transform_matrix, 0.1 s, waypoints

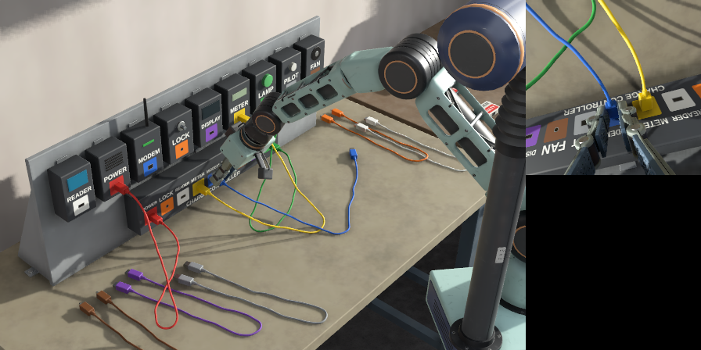R 517 529 94, 43 36 -83, -65 76 0, 15. Base. Camera -1042 616 1209, 81 -9 -58, -12 -99 0
matrix: -0.629 -0.648 0.429 0.517 -0.537 0.761 0.363 0.529 -0.562 -0.002 -0.827 0.094; gripper: 0.015
base: 0.000 0.000 0.000

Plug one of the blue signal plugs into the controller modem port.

matrix: -0.633 -0.647 0.424 0.516 -0.540 0.762 0.357 0.529 -0.554 -0.003 -0.832 0.094; gripper: 0.032
